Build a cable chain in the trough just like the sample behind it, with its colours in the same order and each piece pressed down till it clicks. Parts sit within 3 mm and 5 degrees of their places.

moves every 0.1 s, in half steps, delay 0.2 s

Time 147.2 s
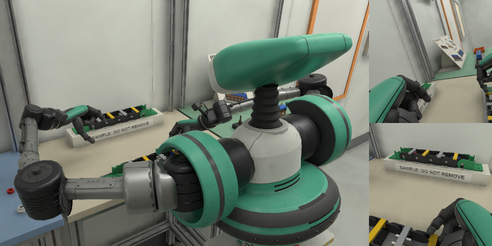C527 R497656505453582467443499582017t515524624i515569625m507544574r490540566l478539559e617601517 L434634488554580525469546417047t515496624i515411625m506456574r490460566l478461560e433611383

R499506498
R500506500
R503504501
R504502502
R504504502
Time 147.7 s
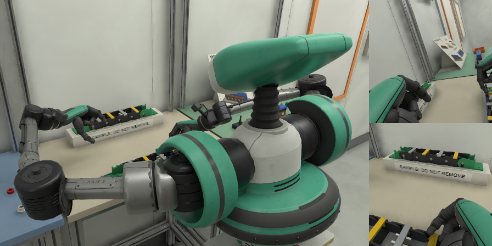C527 R497657505453582467443499582017t515524624i515569625m507544574r490540566l478539559e617602517 L434634488554580525469546417047t515496624i515411625m506456574r490460566l478461560e433611383

R504506502
R504506502
R504506502
R504506502t498500500
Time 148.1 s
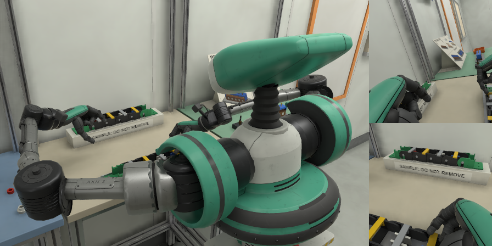C527 R498658506452582467442499582017t516524624i515569626m507544574r490540566l478539559e617602517 L434634488554580525469547417047t515496624i515411625m506456574r490460566l478461560e433611383

R504508502
R504510502t497500500
hold
Rt496499500i498500499
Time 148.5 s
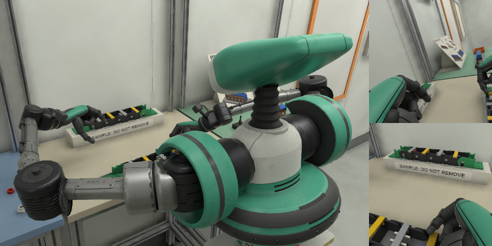C527 R498658506452581467442499582017t517525624i516569626m507544574r490540566l478539559e618603517 L434634488554580525469547417047t515496624i515411625m506456574r490460566l478461560e433611383

hold
Rt495499500
Rt497500500i499499500
R502502503t498506499i500493499m500500499r500500499l501500499
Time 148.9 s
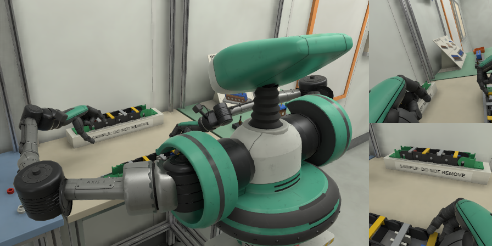C527 R498658505452581467442499581017t517525624i516570625m507544574r490540566l478539559e618603517 L434634488554580525469547417047t515496624i515411625m506456574r490460566l478461560e433611383

R502496503t499512497i501488497m500500497r500500497l501500497
R505492504t500515496i502485496
R506492503t499494501i499505501m500500501r500500502l500500502
R506498503r500500502l500500502
R505504501r500500502l500500502
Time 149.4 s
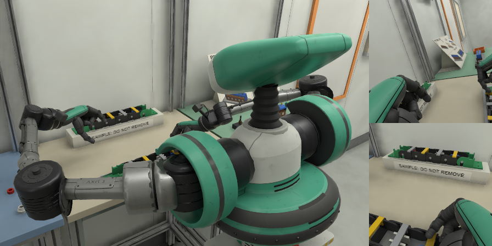C527 R498658506453582467443500582000t516537621i517558622m507543572r490540563l479539557e618602517 L434634489554580525469546417047t515496624i515411625m506456574r490460566l478461560e433611383

R504506502
R501508502
R500510500
R500512500
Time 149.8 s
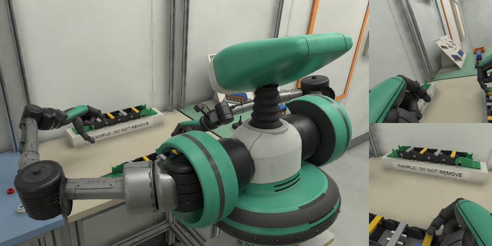C527 R499658507453582467443499582017t516524624i515569625m507544574r490540566l479539559e619603517 L434634488554580525469546417047t515496624i515411625m506456574r490460566l478461560e433611383

hold
hold
R501488502t497496501i499505501
R508466507502500499500t497489500i499512500e513480495
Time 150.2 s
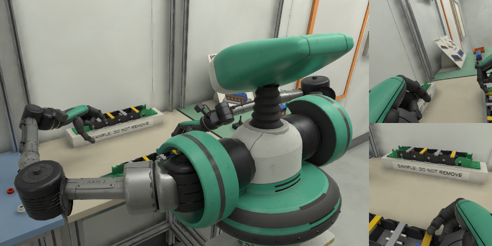C527 R499658507452582467442499582017t517524624i516569625m507544574r490540566l479539559e619603517 L434634488554580525469547417047t515496624i515411625m506456574r490460566l478461560e433611383

R522442522511490503500t499484500i500516500e542472485
R540436534520478507500t500483500i500516500e565478472
R553442544530466513500t501489500e579490462
R557450548534460515500
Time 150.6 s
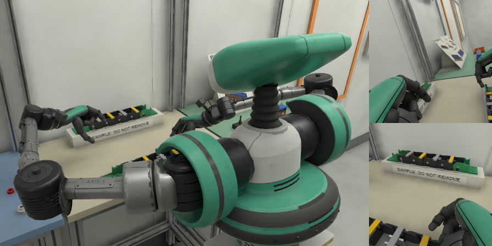C527 R502650510453583469439495579037t514511624i515583625m507544574r490540566l479539559e627599513 L434634489554580525469546417047t515496624i515411625m506456574r490460566l478461560e433611383

R552464546530464515500
R541472539523470517500
R537478536521472516500
R540478537518474515500
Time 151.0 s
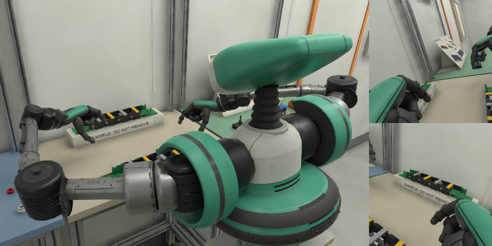C527 R514641520452584475423473557049t515503624i515590626m507544574r490540566l479539559e640600505 L434634488554580525469546417047t515496624i515411625m506456574r490460566l478461560e433611383

R542478538516476516500
R541480536515480514500
R538480534510486510500
R528484525
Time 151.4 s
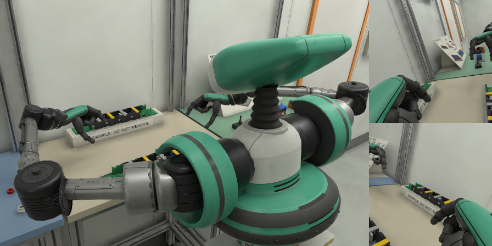C527 R522637528447581476418458539049t515503624i515590626m507544574r490540566l479539559e646603500 L434634488554580525469547417047t515496624i515411625m506456574r490460566l478461560e433611383

R514492513501496502500
hold
hold
hold
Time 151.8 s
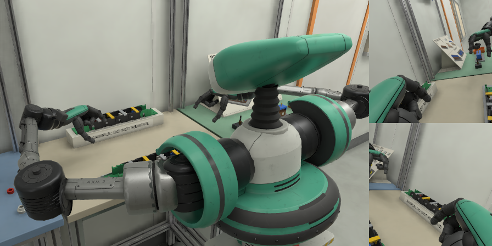C527 R527634532445580476418453533049t515503624i515590626m507544574r490540566l479539559e648603499 L434634488554580525469546417047t515496624i515411625m506456574r490460566l478461560e433611383

hold
hold
R501500497
hold
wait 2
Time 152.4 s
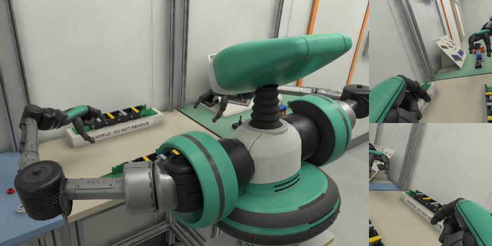C527 R527634532445580476418454533049t515503624i515590626m507544574r490540566l479539559e648603499 L434634488554580525469546417047t515496624i515411625m506456574r490460566l478461560e433611383

hold
hold
hold
hold
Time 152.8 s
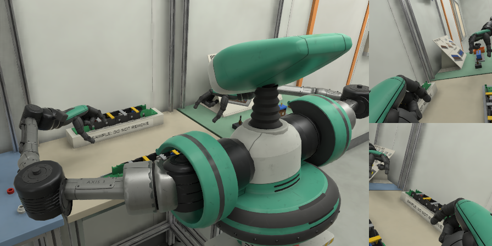C527 R527634532445580476418454533049t515503624i515590626m507544574r490540566l479539559e648603499 L434634488554580525469546417047t515496624i515411625m506456574r490460566l478461560e433611383

hold
hold
hold
hold
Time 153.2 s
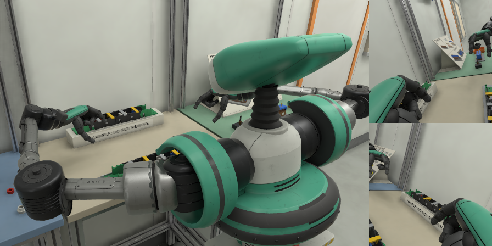C527 R527634532445580476418454533049t515503624i515590626m507544574r490540566l479539559e648603499 L434634488554580525469546417047t515496624i515411625m506456574r490460566l478461560e433611383

done
